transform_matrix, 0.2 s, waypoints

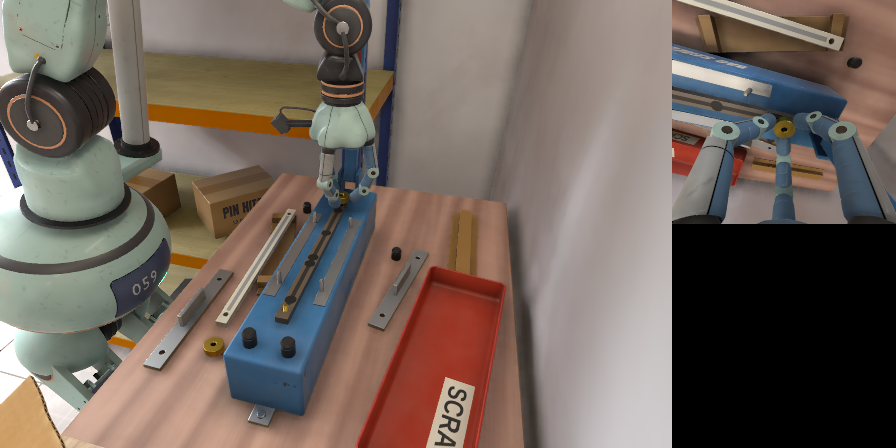R 372 108 106, 1 1 -100, 20 98 1, 23, tips 0 -19 147, 18 11 147, -17 9 148. Base. Camera 570 -490 453, -28 79 -54, 94 33 1
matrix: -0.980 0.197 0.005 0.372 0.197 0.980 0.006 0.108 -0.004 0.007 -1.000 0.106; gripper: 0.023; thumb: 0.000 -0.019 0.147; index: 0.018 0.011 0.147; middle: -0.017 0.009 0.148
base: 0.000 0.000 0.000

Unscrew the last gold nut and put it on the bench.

matrix: -0.901 -0.434 0.003 0.372 -0.434 0.901 0.003 0.108 -0.004 0.002 -1.000 0.106; gripper: 0.005; thumb: 0.000 -0.005 0.139; index: -0.002 -0.002 0.135; middle: 0.004 -0.001 0.135
base: -0.001 0.000 0.000
